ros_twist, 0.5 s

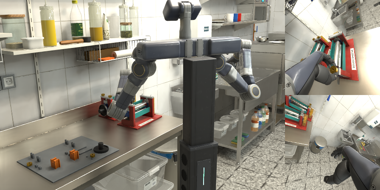R 281 -463 361, 0 0 -100, 100 1 0, 70, tips 15 4 124, 24 89 126, 6 89 125, -10 41 65, -22 39 59. L 519 141 199, 0 0 -100, -90 44 0, 18, tips 16 -30 124, 24 -64 125, 6 -63 124, -10 -43 56, -22 -42 50. Base. Camera -1357 740 768, 91 -33 -26, -35 -94 -3

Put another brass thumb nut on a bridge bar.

right_twist: {linear: {x: 0.000, y: 0.000, z: 0.000}, angular: {x: 0.00, y: 0.00, z: 0.00}}
right_gripper: {position: 0.070}
right_thumb: {thumb_x: 0.000, thumb_y: 0.000, thumb_z: 0.000}
right_index: {index_x: 0.000, index_y: 0.000, index_z: 0.000}
right_middle: {middle_x: 0.000, middle_y: 0.000, middle_z: 0.000}
right_ring: {ring_x: 0.000, ring_y: 0.000, ring_z: 0.000}
right_little: {little_x: 0.000, little_y: 0.000, little_z: 0.000}
left_twist: {linear: {x: 0.001, y: 0.000, z: -0.003}, angular: {x: 0.00, y: 0.00, z: 0.00}}
left_gripper: {position: 0.004}
left_thumb: {thumb_x: -0.004, thumb_y: 0.033, thumb_z: 0.014}
left_index: {index_x: 0.005, index_y: -0.018, index_z: 0.006}
left_middle: {middle_x: 0.001, middle_y: -0.015, middle_z: 0.007}
left_ring: {ring_x: 0.000, ring_y: 0.000, ring_z: 0.000}
left_little: {little_x: 0.000, little_y: 0.000, little_z: 0.000}
cmd_vel: {linear: {x: 0.000, y: 0.000}, angular: {z: 0.000}}
